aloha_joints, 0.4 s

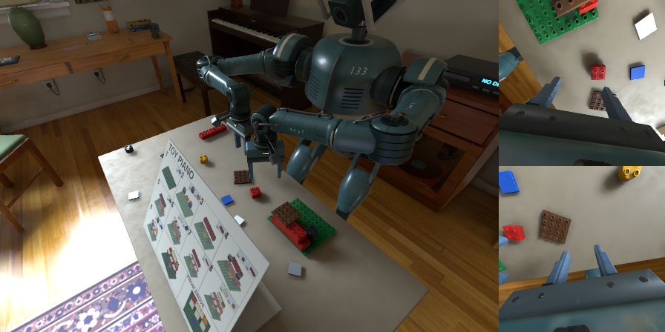R joints 77 58 -79 130 -95 94 83, 346 -204 81, 1 0 -100, -21 -98 -1, 46. L joints 94 5 -98 92 94 -82 -49, 397 -55 76, -1 1 -100, 70 -72 -1, 78. Torso joints 250. Base. Camera 854 310 633, -54 -52 -66, -67 75 -4
[1.643, 0.095, -1.715, 1.612, 1.646, -1.438, -0.864, 0.71, 1.349, 1.009, -1.383, 2.262, -1.666, 1.639, 1.453, 0.42, 0.250, 0.000, 0.000, 0.000]

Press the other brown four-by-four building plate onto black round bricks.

[1.555, -0.182, -1.745, 1.280, 1.609, -1.404, -0.910, 0.71, 1.272, 1.453, -1.358, 2.384, -1.660, 1.537, 1.714, 0.42, 0.251, 0.000, 0.000, 0.000]
